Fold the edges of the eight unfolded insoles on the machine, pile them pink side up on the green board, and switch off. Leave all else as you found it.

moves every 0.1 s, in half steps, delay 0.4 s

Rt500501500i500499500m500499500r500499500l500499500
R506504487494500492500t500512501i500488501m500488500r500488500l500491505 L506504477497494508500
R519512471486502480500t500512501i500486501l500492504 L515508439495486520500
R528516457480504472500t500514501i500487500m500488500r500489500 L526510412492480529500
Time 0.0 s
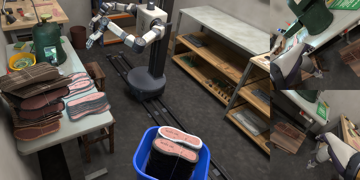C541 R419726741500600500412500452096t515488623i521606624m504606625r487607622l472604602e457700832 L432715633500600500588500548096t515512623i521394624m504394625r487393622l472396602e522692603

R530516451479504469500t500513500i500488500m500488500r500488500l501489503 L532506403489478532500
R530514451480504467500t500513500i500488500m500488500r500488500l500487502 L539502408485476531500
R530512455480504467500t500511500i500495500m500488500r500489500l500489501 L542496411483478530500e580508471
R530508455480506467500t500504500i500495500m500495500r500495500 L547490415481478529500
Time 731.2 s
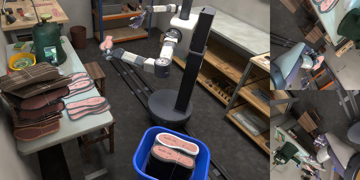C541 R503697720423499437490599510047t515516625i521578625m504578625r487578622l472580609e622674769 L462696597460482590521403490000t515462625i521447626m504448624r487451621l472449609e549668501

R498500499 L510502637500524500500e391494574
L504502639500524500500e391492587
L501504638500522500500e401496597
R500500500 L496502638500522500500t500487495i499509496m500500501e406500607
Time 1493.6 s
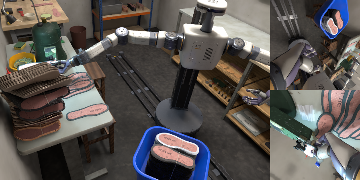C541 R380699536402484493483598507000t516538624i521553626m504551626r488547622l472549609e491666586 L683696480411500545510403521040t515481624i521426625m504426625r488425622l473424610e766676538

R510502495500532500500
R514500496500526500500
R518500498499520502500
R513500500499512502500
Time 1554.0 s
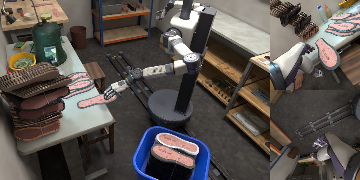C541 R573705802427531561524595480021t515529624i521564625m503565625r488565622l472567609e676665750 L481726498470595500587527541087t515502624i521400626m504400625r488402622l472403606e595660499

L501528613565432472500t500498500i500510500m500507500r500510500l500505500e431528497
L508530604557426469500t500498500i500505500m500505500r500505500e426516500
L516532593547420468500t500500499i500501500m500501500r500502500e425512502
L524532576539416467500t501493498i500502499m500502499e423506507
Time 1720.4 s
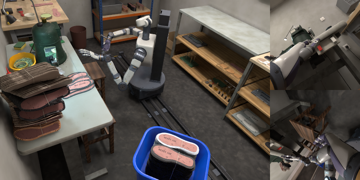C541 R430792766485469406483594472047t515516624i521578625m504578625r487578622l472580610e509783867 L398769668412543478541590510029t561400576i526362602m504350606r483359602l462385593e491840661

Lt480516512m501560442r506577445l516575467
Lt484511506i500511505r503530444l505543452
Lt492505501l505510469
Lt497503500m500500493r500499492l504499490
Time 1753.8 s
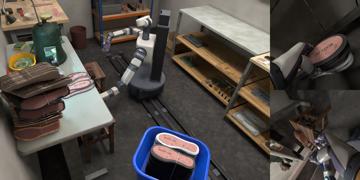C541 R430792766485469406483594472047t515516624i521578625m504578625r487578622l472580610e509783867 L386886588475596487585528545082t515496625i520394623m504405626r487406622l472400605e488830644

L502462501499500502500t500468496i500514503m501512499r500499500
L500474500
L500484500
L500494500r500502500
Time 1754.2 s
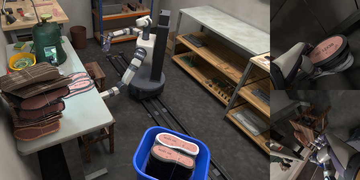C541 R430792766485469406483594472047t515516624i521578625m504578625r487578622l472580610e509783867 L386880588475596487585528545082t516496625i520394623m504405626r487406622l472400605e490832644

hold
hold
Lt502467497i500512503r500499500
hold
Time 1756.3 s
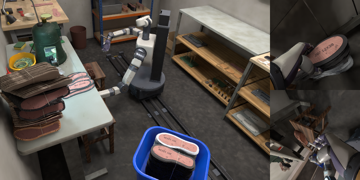C541 R430792766485469406483594472047t515516624i521578625m504578625r487578622l472580610e509783867 L387873589475596487585528545082t515496625i521395623m504405626r487406622l472400605e492833644

hold
hold
L519466513
L536436525
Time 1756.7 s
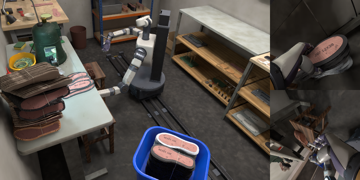C541 R430792766485469406483594472047t515516624i521578625m504578625r487578622l472580610e509783867 L388869590477596488585526545082t515496625i521395623m504405626r487406622l472400605e492833644

L546418533
L544420532
L544422532500498500500
L543418530
L544418526
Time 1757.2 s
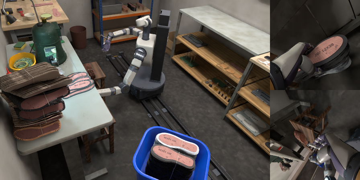C541 R430792766485469406483594472047t515516624i521578625m504578625r487578622l472580610e509783867 L392861593476596488585527545082t515496625i521395623m504405626r487406622l472400605e498836645

L542416525499500502500
L541414523497500503500
L540412520496500505500
L540412518496500505500
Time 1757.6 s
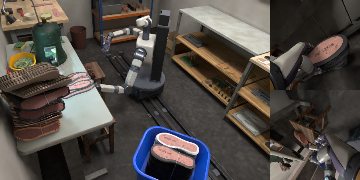C541 R430792766485469406483594472047t515516624i521578625m504578625r487578622l472580610e509783867 L401846599476596487585527546082t515496625i521395623m504405626r487406622l472400605e503838645

L540412518498500506500t503468497i499511503
L540412520498500506500
L540412520498500506500
L538414519496500505500
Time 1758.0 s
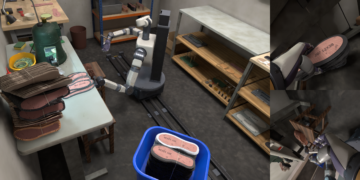C541 R430792766485469406483594472047t515516624i521578625m504578625r487578622l472580610e509783867 L408830603473595485584530545082t515496625i521395623m504405626r487406622l472400605e505838643

L540412518495500507500
L538414519496500505500t500468496i500512503r500499500
L538412519498500506500
L533412522498500506500
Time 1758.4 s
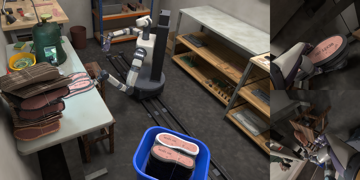C541 R430792766485469406483594472047t515516624i521578625m504578625r487578622l472580610e509783867 L416813607470594483582535545082t517496625i521394623m504405626r487406622l472400605e504836640

L529412525r500501500
L522414529499500504500
L517412531
L512410534
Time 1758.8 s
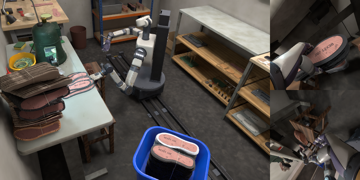C541 R430792766485469406483594472047t515516624i521578625m504578625r487578622l472580610e509783867 L424796611466592481581539544082t516496625i521394623m504405626r487405622l472400605e500831635

L509408535e454422454
L506410536e477406437
L502410537e503386418
L499410538e522366412
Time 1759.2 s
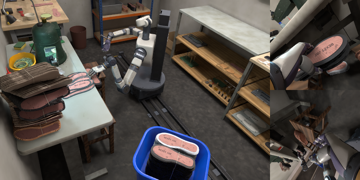C541 R430792766485469406483594472047t515516624i521578625m504578625r487578622l472580610e509783867 L427781616464591480580541544082t516496625i521394623m504405626r487406622l472400605e493823631

L498414537501500498500e529358423
L497428533e533370442
L495444526503498499500e536388457
L495456520e526412475
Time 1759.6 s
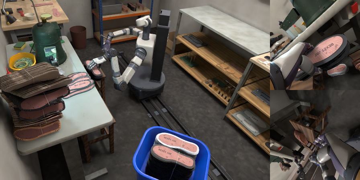C541 R430792766485469406483594472047t515516624i521578625m504578625r487578622l472580610e509783867 L428762624464591480580541544082t516496625i521394623m504405626r487406622l472400605e489798614

L496458518503498499500t500468497i500511503e491446497
L495458520503500499500e469462510
Re500498500 L493458521e475460510
Re500500500 L495456520502500501500e490450505
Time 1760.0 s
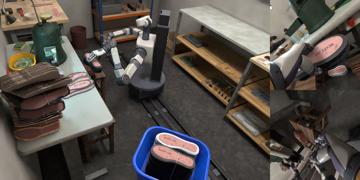C541 R430792766485469406483594472047t515516624i521578625m504578625r487578622l472580610e509783867 L428749630466592480580540545082t516496625i521394623m504405626r487406622l472400605e496774605

L497456520e496446505
L499466515502500501500e501456503
L499480508e502476501
L500492500500500500500
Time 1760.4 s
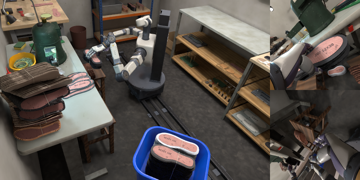C541 R430792766485469406483594472047t515516624i521578625m504578625r487578622l472580610e509783867 L427742633467592481580538546082t515496625i521394623m504405626r487406622l472400605e492768607

hold
hold
hold
Le510492497
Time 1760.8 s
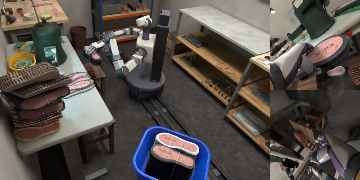C541 R430792766485469406483594472047t515516624i521578625m504578625r487578622l472580610e509783867 L426736636467593481580538546082t515496625i521394623m504405626r487406622l472400605e491760607

Le517486493
L502496501e519482494
Le519482494
hold
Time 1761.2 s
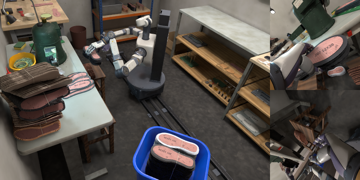C541 R430792766485469406483594472047t515516624i521578625m504578625r487578622l472580610e509783867 L426736636468593481580538546082t515496625i521394623m504405626r487406622l472400605e492759607

Le515490495
Le517486495
hold
Li499510503e514488496
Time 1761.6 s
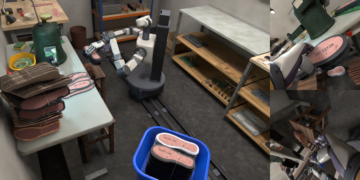C541 R430792766485469406483594472047t515516624i521578625m504578625r487578622l472580610e509783867 L426736636468593481580538546082t515496625i521394623m504405626r487406622l472400605e495757606

hold
Le516484497
hold
Le516486497
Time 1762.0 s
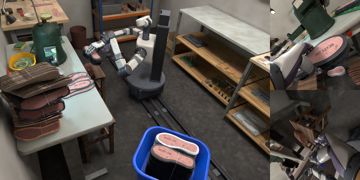C541 R430792766485469406483594472047t515516624i521578625m504578625r487578622l472580610e509783867 L426736636467593481580538546082t515496625i521394623m504405626r487406622l472400605e498754605

hold
Le516486497
Le516484497
hold
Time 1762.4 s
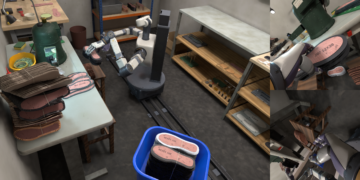C541 R430792766485469406483594472047t515516624i521578625m504578625r487578622l472580610e509783867 L426736636467593481580538546082t515496625i521393623m504405626r487406622l472400605e501752604

hold
hold
hold
hold
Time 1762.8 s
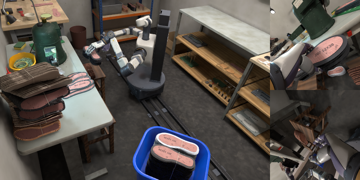C541 R430792766485469406483594472047t515516624i521578625m504578625r487578622l472580610e509783867 L426736636467593481580538546082t515496625i521393623m504405626r487406622l472400605e504749604

B499501501
B496505504
B492510507
B488516511
B484521515
B479526519
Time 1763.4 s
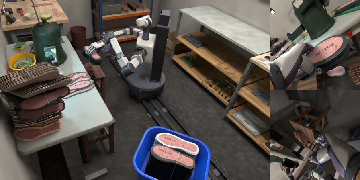C541 R430792765485469406483594471047t515516624i521578625m504578625r487578622l472580610e509783866 L426736636468593481580538546082t515496625i521393623m504405626r487406622l472400605e505750603

Lt502468497i499510503m501513500 B476530522
B474536525
B472540528
B470545531
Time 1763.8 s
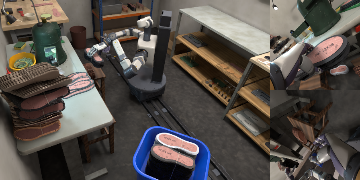C541 R433792752489469406484594471047t515516624i521578625m504578625r487578622l472580610e508783854 L434736623468593480578538549082t515496625i521393623m504405626r487406622l472400605e515750591

B468550534
B466554536
B466557537
B467561539
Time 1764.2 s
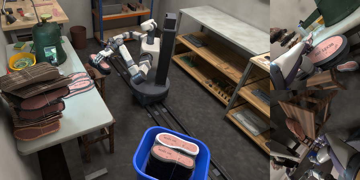C541 R439792729495469405486594470047t515516624i521578625m504578625r487578622l472580610e508783838 L449736600470593478575538554082t516495625i521392623m504404626r487406622l472400605e530750576

B468564540
B469567541
B470569541
B472568541
